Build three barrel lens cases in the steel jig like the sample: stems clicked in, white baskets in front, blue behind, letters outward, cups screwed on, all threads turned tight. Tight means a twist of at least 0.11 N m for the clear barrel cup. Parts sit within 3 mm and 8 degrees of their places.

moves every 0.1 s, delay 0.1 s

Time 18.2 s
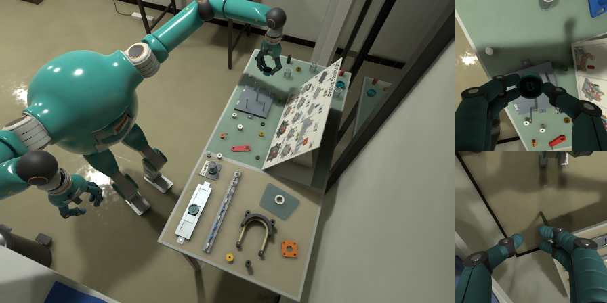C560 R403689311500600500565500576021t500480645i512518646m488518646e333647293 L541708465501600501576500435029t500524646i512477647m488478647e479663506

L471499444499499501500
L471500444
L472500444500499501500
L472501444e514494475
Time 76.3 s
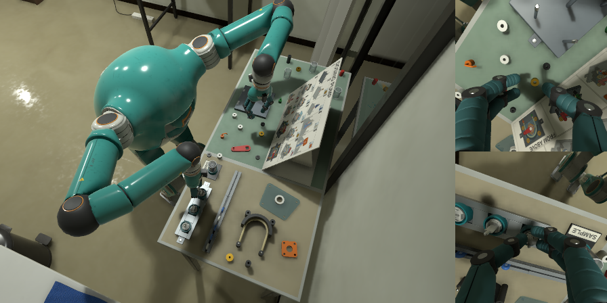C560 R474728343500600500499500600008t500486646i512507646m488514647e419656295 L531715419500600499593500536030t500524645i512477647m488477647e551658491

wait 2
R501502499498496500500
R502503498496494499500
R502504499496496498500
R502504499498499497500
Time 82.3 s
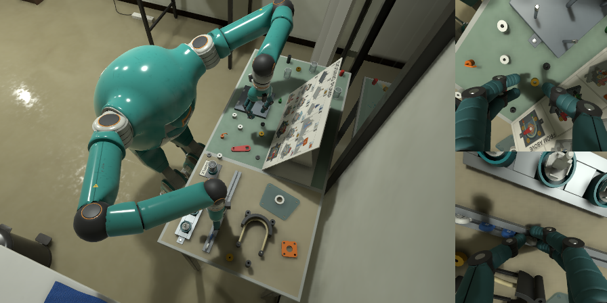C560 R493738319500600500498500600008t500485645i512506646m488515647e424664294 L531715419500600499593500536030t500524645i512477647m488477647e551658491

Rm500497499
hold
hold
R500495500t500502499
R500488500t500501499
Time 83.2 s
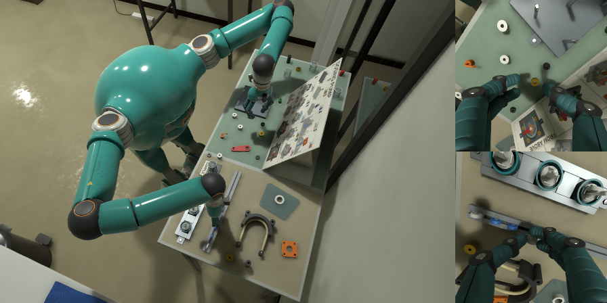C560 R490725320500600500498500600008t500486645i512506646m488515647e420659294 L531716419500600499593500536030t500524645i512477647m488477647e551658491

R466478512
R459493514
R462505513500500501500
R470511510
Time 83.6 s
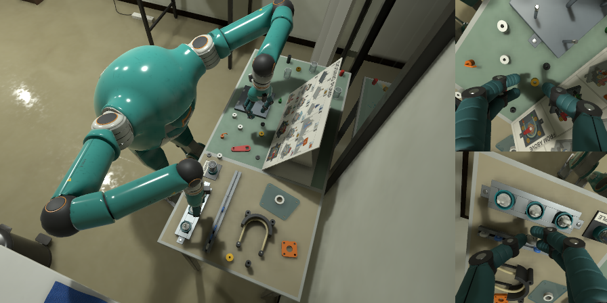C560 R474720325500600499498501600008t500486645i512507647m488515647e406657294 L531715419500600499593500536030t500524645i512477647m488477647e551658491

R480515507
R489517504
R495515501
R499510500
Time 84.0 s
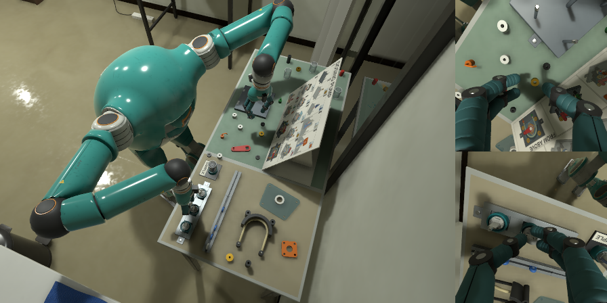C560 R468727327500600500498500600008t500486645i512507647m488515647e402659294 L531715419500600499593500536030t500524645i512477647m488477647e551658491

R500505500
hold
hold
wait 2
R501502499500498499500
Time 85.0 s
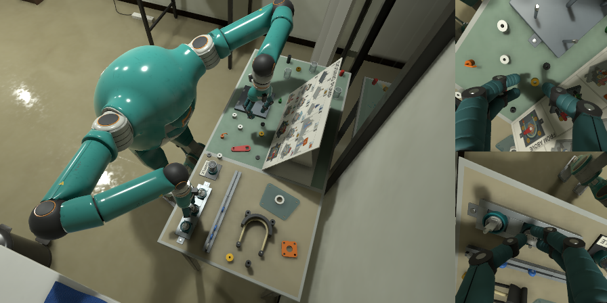C560 R469730327504600500494500600008t500486645i512507647m488515647e400661294 L531715419500600499593500536030t500524645i512477647m488477647e551658491

R501503499500500499500
R501503499
R500503500
R500503500500500501500
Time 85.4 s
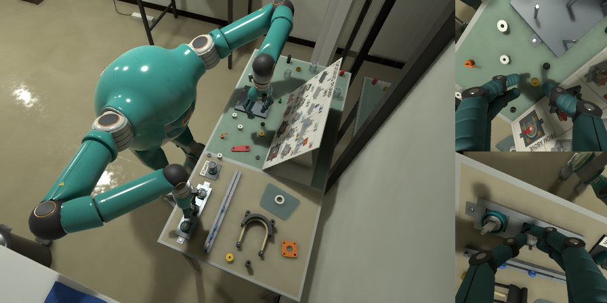C560 R469732326505600500494501600008t500486645i512507647m488515647e400661294 L531715419500600499593500536030t500524645i512477647m488477647e551658491

R501503500501500503500
R501503500502501504500
R501502500501502503500
R500501499500502502500
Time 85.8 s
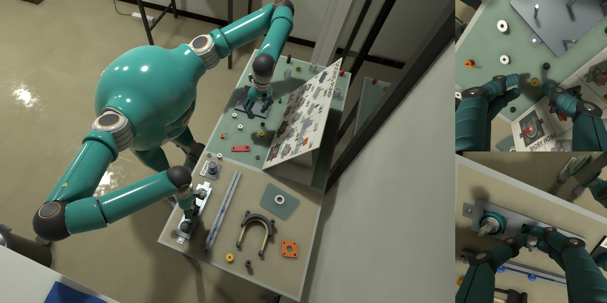C560 R469733326500600501495499600008t500486645i512507647m488515647e403661293 L531716419500600499593500536030t500524645i512477647m488477647e551658491

hold
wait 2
Rt500501500m500499500
R500499501t500501500m500499500
Rt500498500i500502500m500502500
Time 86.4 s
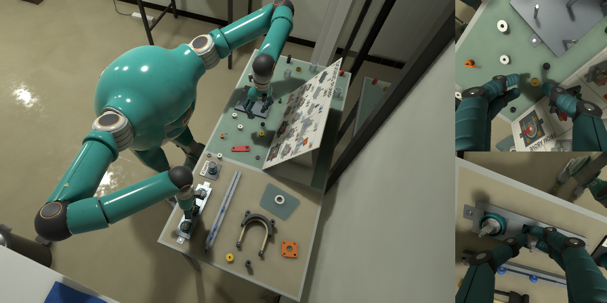C560 R469733326500600501496499600008t500486646i512507647m488515647e403661293 L531715419500600499593500536030t500524645i512477647m488477647e551658491

Rt500497500i500503500m500503500
Rt500496500i500504500m500504500
R500498500t500498500i500507500m500501500
R500491500i500507500m500499500
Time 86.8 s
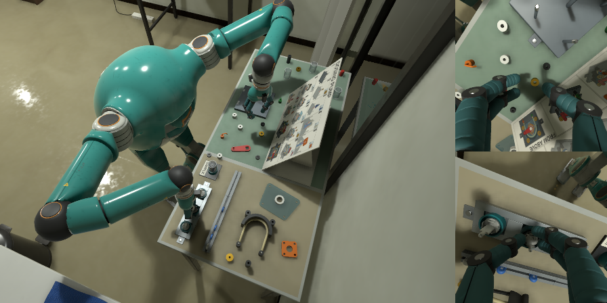C560 R469732326500600501496499600014t500482646i512510647m488518647e403661293 L531715419500600499593500536030t500524645i512477647m488477647e551658491

R501483499t500501500i500505500e497493502
R502475494e495490503
R505470487m500499499
R513474472
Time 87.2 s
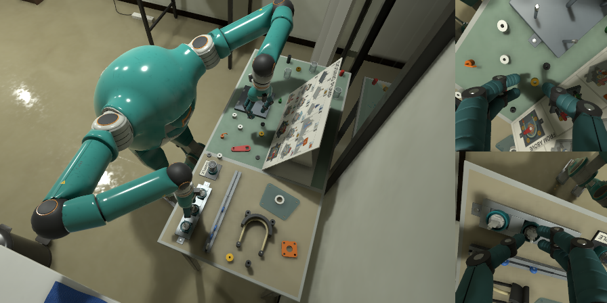C560 R470724325500600501496499600016t500483646i512516647m488517647e402658294 L531715419500600499593500536030t500524645i512477647m488477647e551658491

R520483457500501500500
R522495451
R521505453499501500500
R518515462e513504498
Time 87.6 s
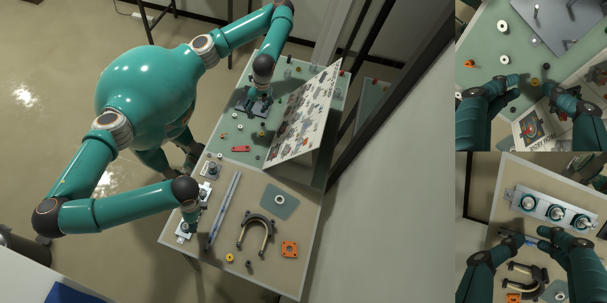C560 R478718306500600502497498600016t500483646i512516647m488516646e406659294 L531716419500600499593500536030t500524645i512477647m488477647e551658491

R513522472e511504498
R508524482
R504523491499501499500
R502518496
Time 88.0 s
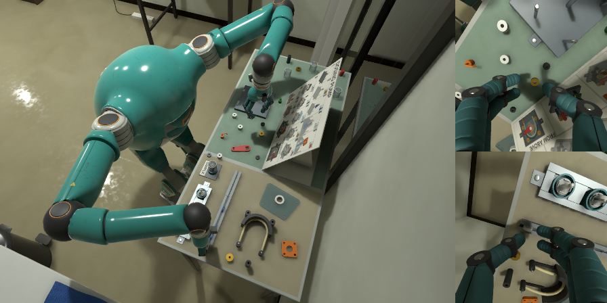C560 R483727296500600501498499600016t500483646i512516647m488516646e410662293 L531715419500600499593500536030t500524645i512477647m488477647e551658491

R501511499
R500506500
hold
hold
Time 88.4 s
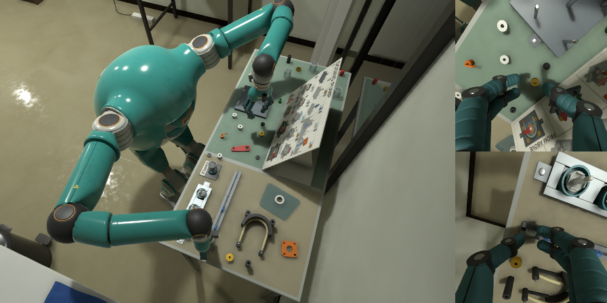C560 R484732295500600500498500600016t500483646i512516647m488516646e410663292 L531716419500600499593500536030t500524645i512477647m488477647e551658491

hold
hold
R500505500500499500500
R499510499
R499513499
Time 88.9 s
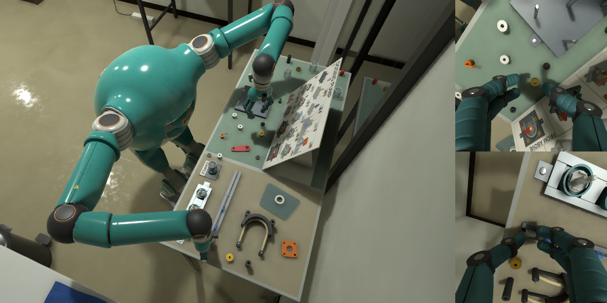C560 R483734295500600500498500600016t500483646i512516647m488516646e410664292 L531715419500600499593500536030t500524645i512477647m488477647e551658491

R499513499
R500510500
R500505500
R500502500
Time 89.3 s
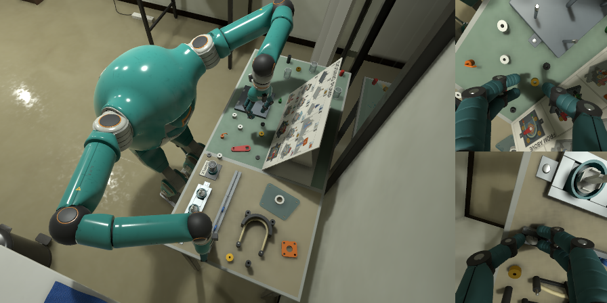C560 R483738295500600500498500600016t500483646i512516647m488516646e410665292 L531715419500600499593500536030t500524645i512477647m488477647e551658491

R500501500
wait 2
Rt500505500i500495500m500496500
hold
Rt500501500i500495500
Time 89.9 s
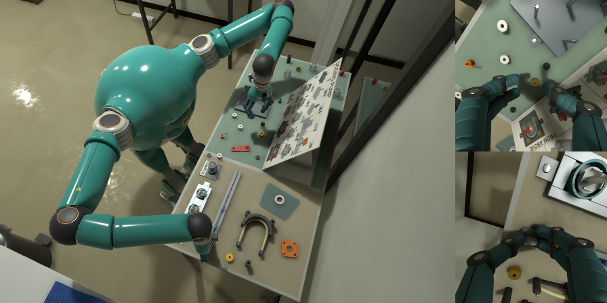C560 R483738295500600500498500600013t500484646i512514647m488515646e410665292 L531715419500600499593500536030t500524645i512477647m488477647e551658491

Ri500495500m500501500
Ri500495500
Ri500495500
Rt500502499i500499500m500499500
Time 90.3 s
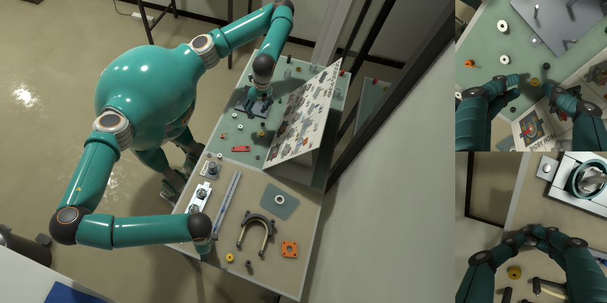C560 R483738295500600500498500600010t500484646i512508647m488515646e410665292 L531715419500600499593500536030t500524645i512477647m488477647e551658491

Rt500505498i500499499m500497499
hold
hold
R500494501t500504499m500499500
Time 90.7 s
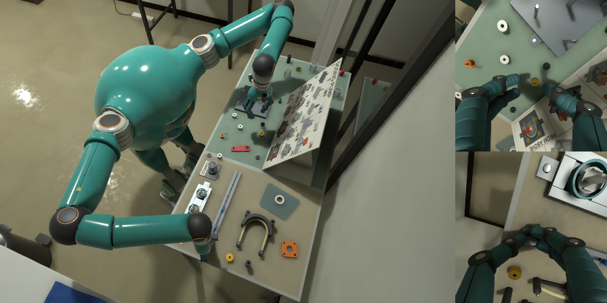C560 R483738294500600500498500600009t500485646i512506646m488514646e410665292 L531715419500600499593500536030t500524645i512477647m488477647e551658491

R500487501i500501500
R499477501t500502499
R496470502
R488465509e487488504
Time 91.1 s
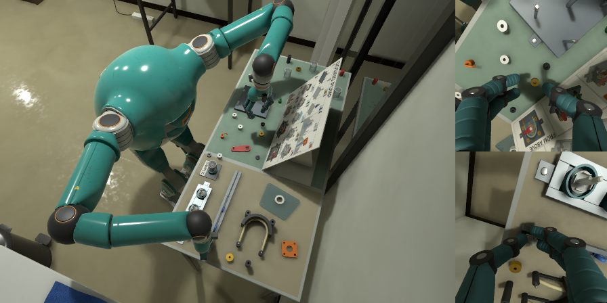C560 R483731295500600500498500600008t500486645i512507646m488515647e408663292 L531716419500600499593500536030t500524645i512477647m488477647e551658491

R479466517t500501500e480486506
R470479524
R465494528500500501500
R468504526t500501500
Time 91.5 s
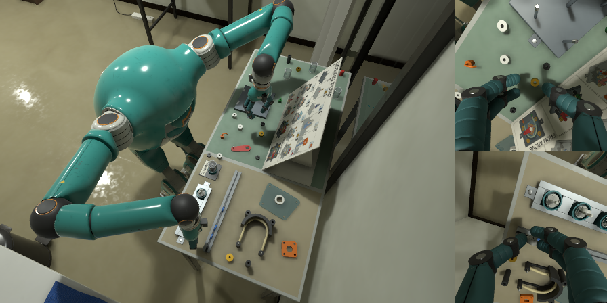C560 R473720303501600500498500600008t500486645i512507646m488515647e397659295 L531716419500600499593500536030t500524645i512477647m488477647e551658491

R474510521
R483515514500501501500
R491518507
R496516503
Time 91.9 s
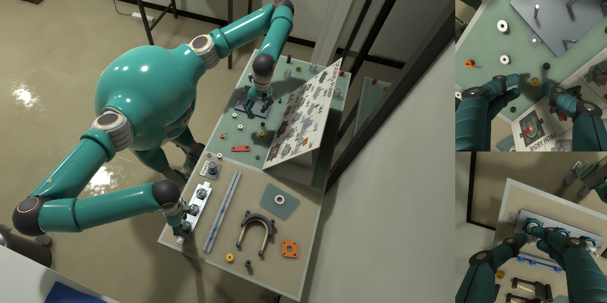C560 R463724311500600499498501600008t500486646i512507646m488515647e390661296 L531715419500600499593500536030t500524645i512477647m488477647e551658491

R499510501
R500505500
hold
R500500500
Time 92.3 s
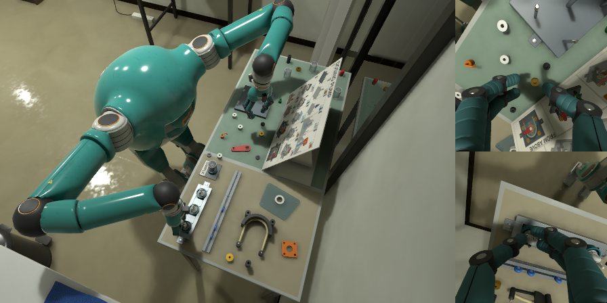C560 R462728312499600500498500600008t500486646i512507646m488515647e390662295 L531715419500600499593500536030t500524645i512477647m488477647e551658491

hold
hold
R501502499502498497500
R501504498503496495500
R501505498502497495500
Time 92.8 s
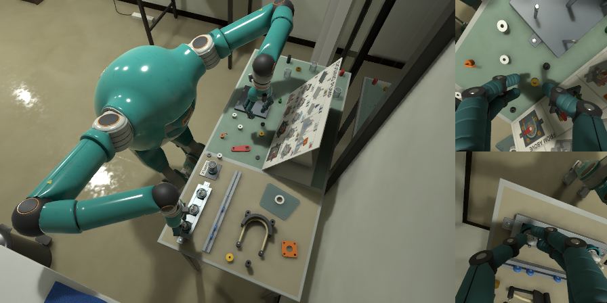C560 R462729311503600502496498600008t500486646i512507646m488515647e388662296 L531715419500600499593500536030t500524645i512477647m488477647e551658491

R501505499500499496500
R501504500
R501503500499500499500
R501503500
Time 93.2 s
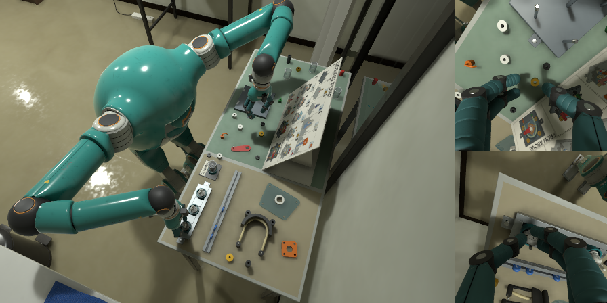C560 R463731311507600502495499600008t500486646i512507646m488515647e386663296 L531715419500600499593500536030t500524645i512477647m488477647e551658491

R500503500
R500503500501500501500
R501502499502500503500
R501502499501501504500
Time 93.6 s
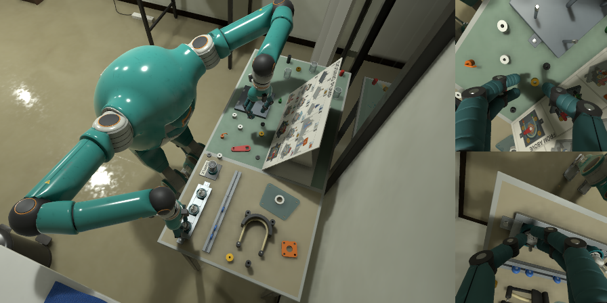C560 R463732311505600503495497600008t500486646i512507646m488515647e388663296 L531715419500600499593500536030t500524645i512477647m488477647e551658491

R501502500501503504500
R500502500
hold
hold
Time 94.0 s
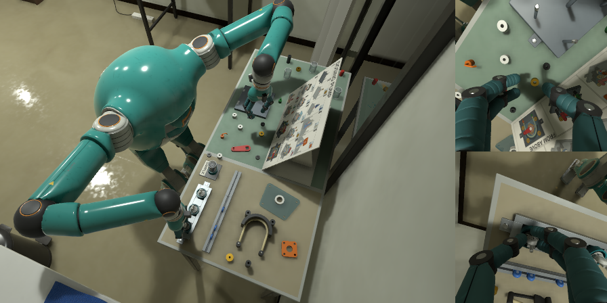C560 R463733311502600504497496600008t500486646i512507646m488515647e390663295 L531715419500600499593500536030t500524645i512477647m488477647e551658491

hold
R500499500t500501500m500499500
Rt500501500m500499500
Rt500498500i500502500m500502500
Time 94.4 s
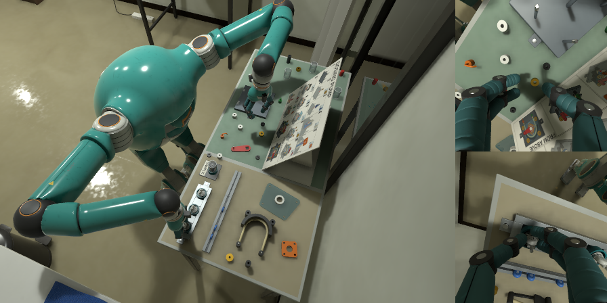C560 R463733311502600504497496600009t500486646i512507646m488515647e390663295 L531715419500600499593500536030t500524645i512477647m488477647e551658491

Rt500497500i500503500m500503500
R500499500t500497500i500503500
R500497500i500506501m500501500
R500491500i500506501m500499500
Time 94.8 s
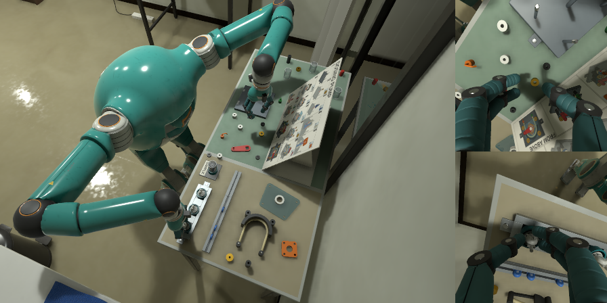C560 R463732311502600504497496600015t500483646i512511646m488518647e390663295 L531715419500600499593500536030t500524645i512477647m488477647e551658491

R501484501
R506474503i500503500
R514469506m500499500
R530475514499500501500e535486496
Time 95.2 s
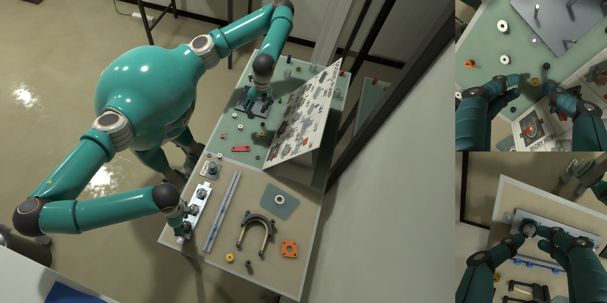C560 R466722312502600503497497600017t500482646i512515647m488517647e392661295 L531715419500600499593500536030t500524645i512477647m488477647e551658491

R545484522
R551495524498500501500
R549505523
R540514519499501500500
